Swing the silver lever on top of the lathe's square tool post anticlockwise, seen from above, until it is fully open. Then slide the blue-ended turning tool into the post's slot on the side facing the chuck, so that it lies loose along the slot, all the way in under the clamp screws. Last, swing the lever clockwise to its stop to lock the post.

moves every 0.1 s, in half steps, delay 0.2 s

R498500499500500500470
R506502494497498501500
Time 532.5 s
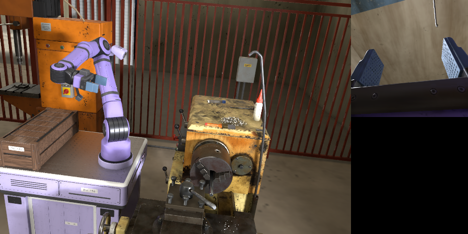C521 R422592577598516488513495599094e393570684

R520508485492492506500
R539518471482484511500
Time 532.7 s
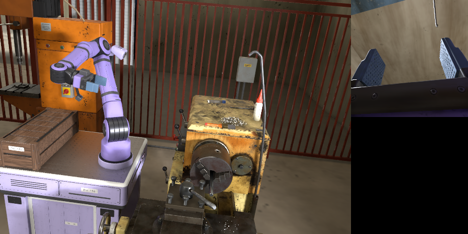C521 R422592577598516488513495599077e393570684

R557528454474476517500
R572536442467470523500
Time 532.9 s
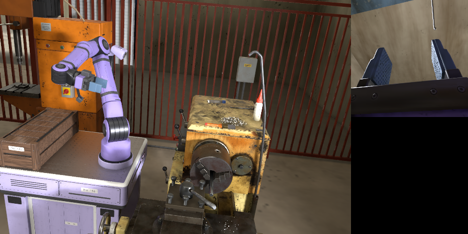C521 R425594575598518491509500600064e392568682

R580540436460466525500
R585540433458462526500
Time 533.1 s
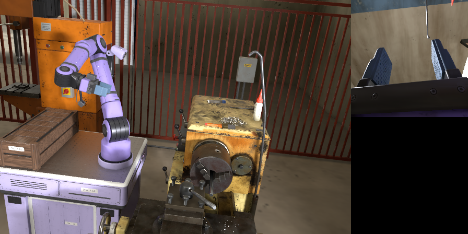C521 R432597569597525499498512599064e390565674

R586542431456460530500
R583542433455460529500
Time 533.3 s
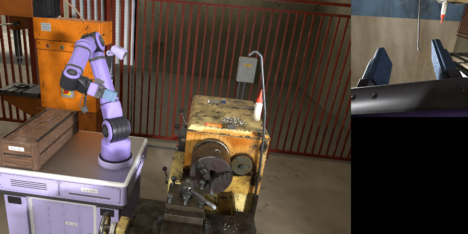C521 R441602561593535507483527595064e390560662

R582542430455460529500
R580542429455460527500
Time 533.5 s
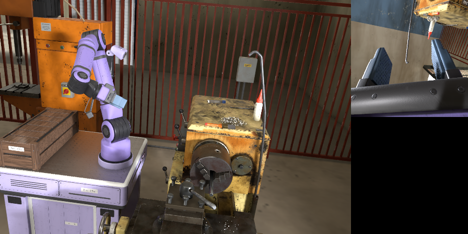C521 R451607553587547514465539585064e395555649

R580542429455460529500
R580542429455462529500
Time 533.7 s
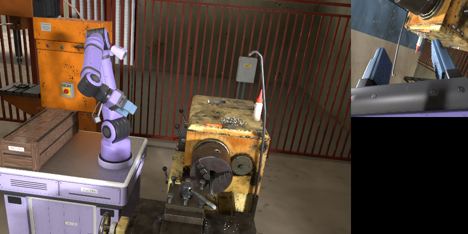C521 R460611545578560518447548571064e403551637

R581540428455462527500
R581540426455462527500
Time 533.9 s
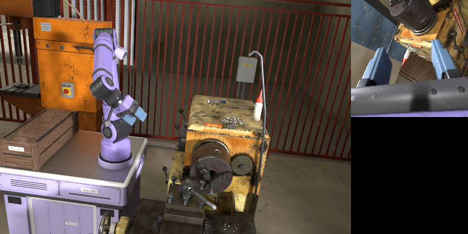C521 R470616538568571518432551552064e414549627

R579540425457462528500
R579538425458464526500
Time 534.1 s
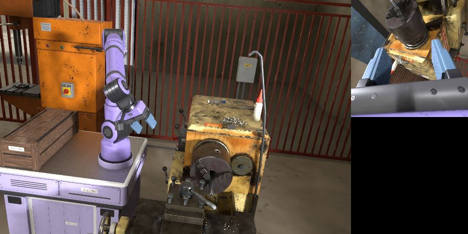C521 R479621529557581515420551532064e426548620

R582538424458466524500
R579536425461468523500
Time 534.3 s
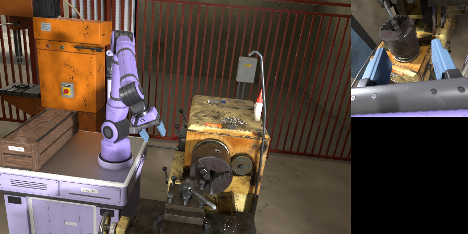C521 R488626521546588509412545512064e437549613

R580536423463470522500
R580534423466472520500
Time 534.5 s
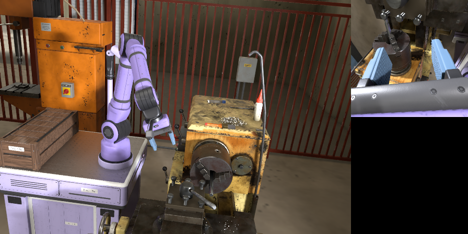C521 R497630512537593501407537493064e448551608

R582534424468474519500
R581534426472478516500
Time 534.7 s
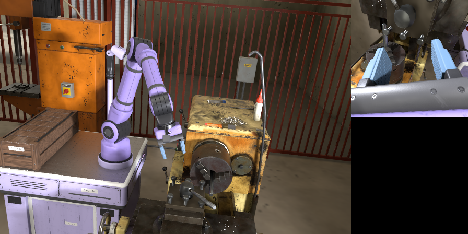C521 R507634503529595492406527477064e458554603

R579534425474480515500
R574538428477484511500
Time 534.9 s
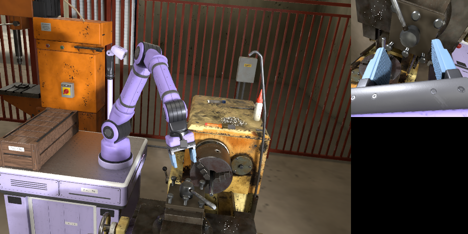C521 R516638495523596484408517465064e469559597

R566544433482488509500
R555550442488492504500
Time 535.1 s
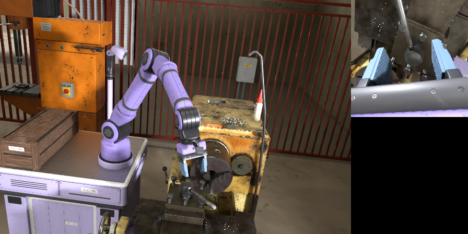C521 R526643487519596478410508457064e478565592

R541556452491494501500
R525556464494498500500
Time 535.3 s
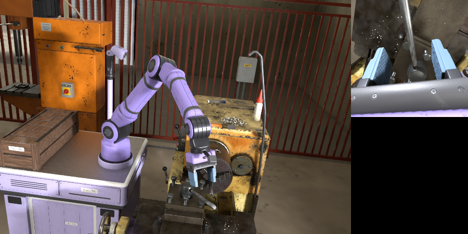C521 R533648480517595473412502452064e485571587

R515556473
R508544482
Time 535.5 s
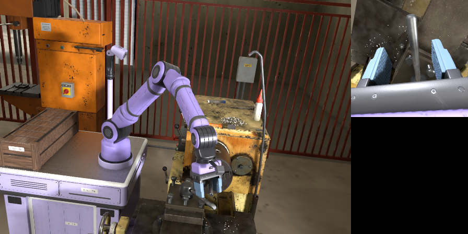C521 R538655475517594471413500450064e490576582

R501530490
R499514497
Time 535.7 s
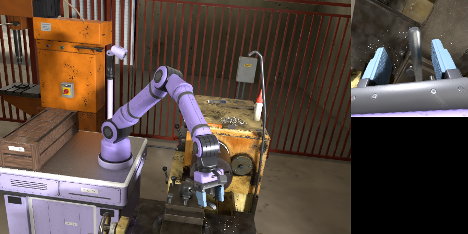C521 R540662472517594470413500450064e493580579

hold
hold
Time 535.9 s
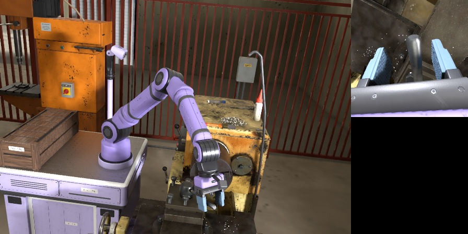C521 R540665471517594470413500451064e495582577

hold
hold
hold
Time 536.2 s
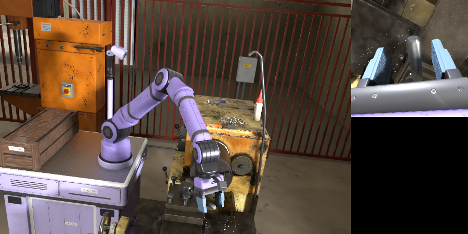C521 R540665471517594470413500451064e495583576

R497494503
R496492505
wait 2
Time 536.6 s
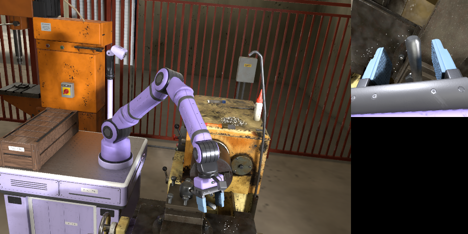C521 R540665471517594470413500451064e494582576

hold
R497498501500500500460
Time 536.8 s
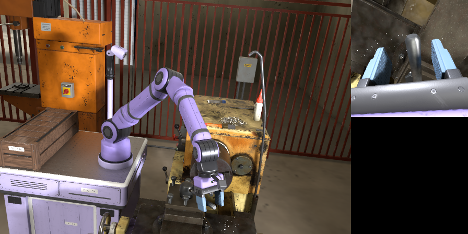C521 R540664471517594470413500451064e494582577

R497498501500500500460
R499496502500500500460
R499496504500500500478
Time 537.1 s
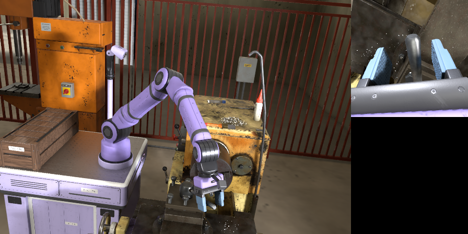C521 R540664471517594470413500451056e494582577

hold
R501496504500500500493
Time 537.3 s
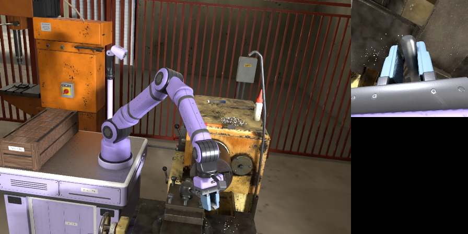C521 R539664471517594470413500451017e494582576

R504496508500496500500
R516496516500486500500
R528496524500476500504
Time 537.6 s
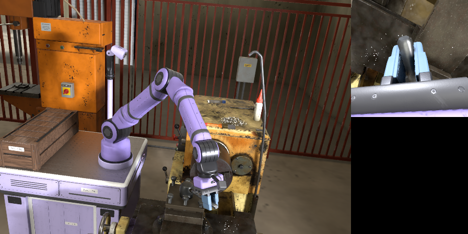C521 R539664471517594470413500451017e494582576

R536496533500466500500
R540496538500462500500e494494504
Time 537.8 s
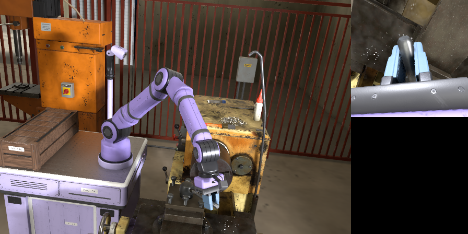C521 R541664472518594471415500447017e494582576

R540496545500460500500e494492506
R539496549501458498500e488490504
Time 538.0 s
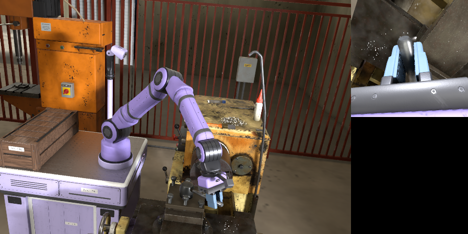C521 R545664474521594474422500437017e493581576

R532496549501458498500
R530496550501460498500
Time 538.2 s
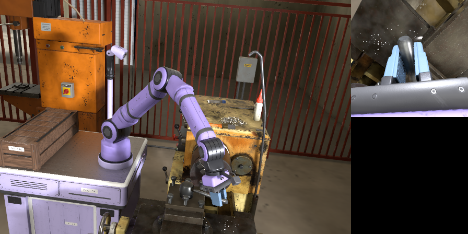C521 R549664479524594477432499426017e493581577

R524496548501464498500
R519496544500468500500
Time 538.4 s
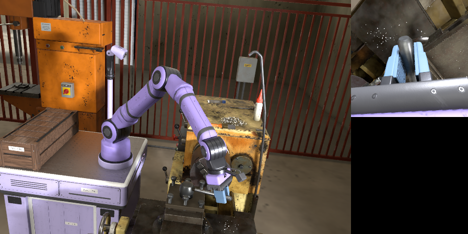C521 R553664483528594481445500417017e491579577

R513496536500476500500
R510496528501482498500
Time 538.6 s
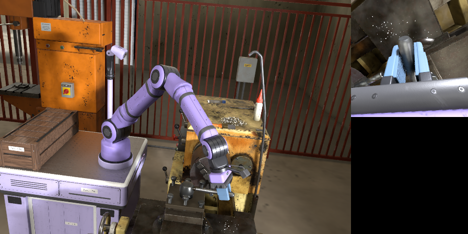C521 R556664488531594485457500410017e489578577

R506496521501486498500
R505496516500490500500
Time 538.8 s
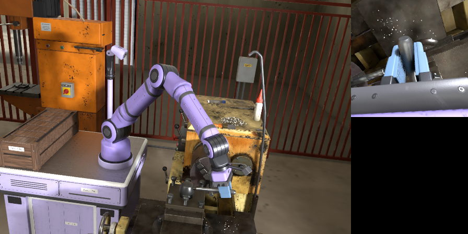C521 R557664492531594488465499406017e488577578

R504496518
hold
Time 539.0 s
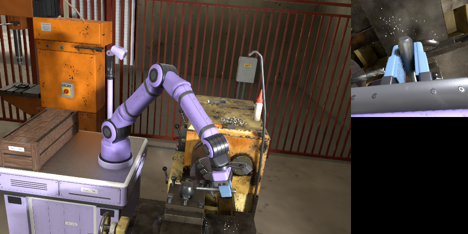C521 R557664493532594489469499405017e488577577

hold
R504496518503496499532
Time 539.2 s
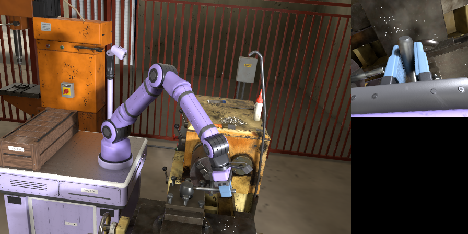C521 R557664493532594489470499404017e488577578

hold
hold
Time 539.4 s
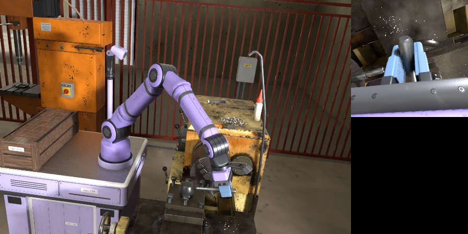C521 R557664493532594489470499404017e488577578

hold
R498490499
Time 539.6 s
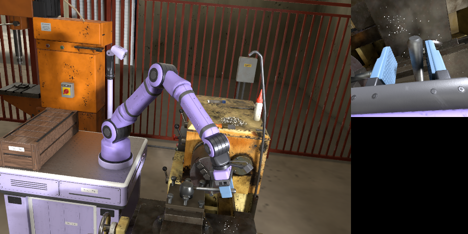C521 R559664495533594491472500404049e488576578

R498474499
R496452499
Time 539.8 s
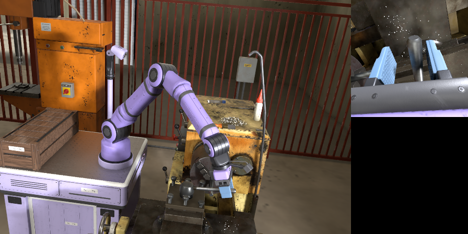C521 R558664495533594491472500404049e488576578

R496424499498502499500
R498404506498500499500
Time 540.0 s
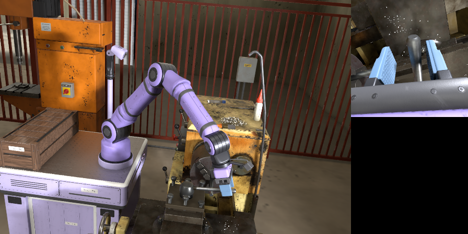C521 R558661494533594491472500404049e487576578

R499394521500492500500
R501398540501482503500
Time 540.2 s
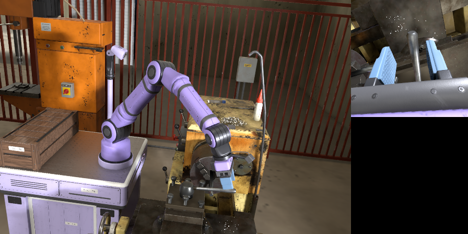C521 R558652494533594490471500404049e485574580

R505412569499468502500
R508430591500456500500
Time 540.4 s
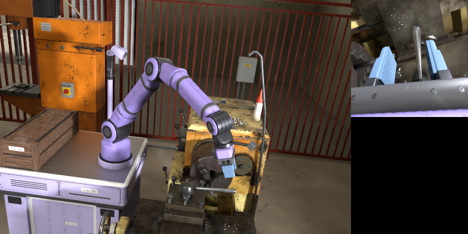C521 R558640497533594492476500403049e483571582

R507450599500450500500
R508468604499448502500
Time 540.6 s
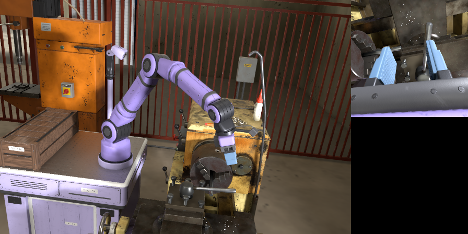C521 R559632505533594496490499401049e479568586

R507476607501448503500
R507480607502448501500
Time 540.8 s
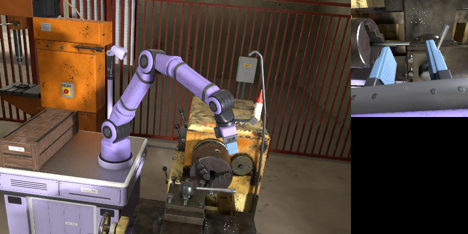C521 R560627516533594502509499400049e476564590

R508480604500448500500
R507480606499448502500
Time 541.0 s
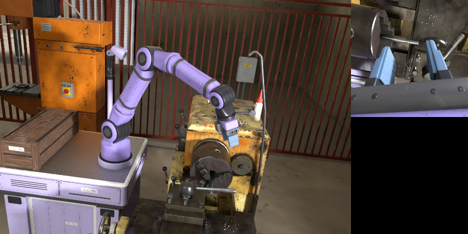C521 R561625528531595509528500404049e473562594

R507482606499448502500
R509484606500448500500
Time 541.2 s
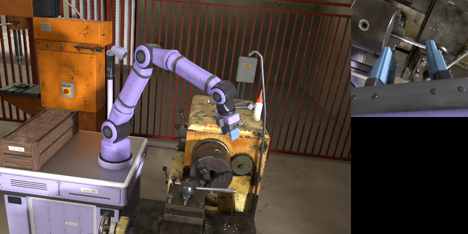C521 R562623539529595515547499412049e470560597

R509484608502448501500
R510486611501448503500
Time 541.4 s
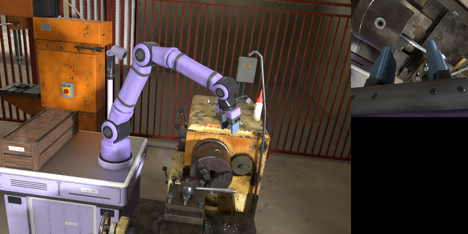C521 R564621551525595520564499423049e468558601

R511488615500448500500
R511490613500448500500
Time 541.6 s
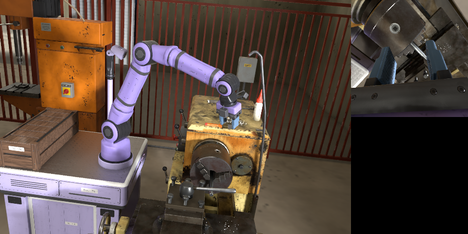C521 R565620563520595524578500438049e467557603

R513492614500448500500
R516494617500448500500
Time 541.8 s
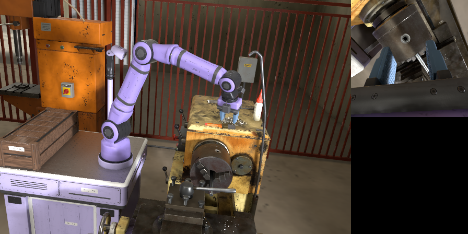C521 R566619575514595527589500454049e467556606

R514496618500448500500
R515498621498448499500e522504528
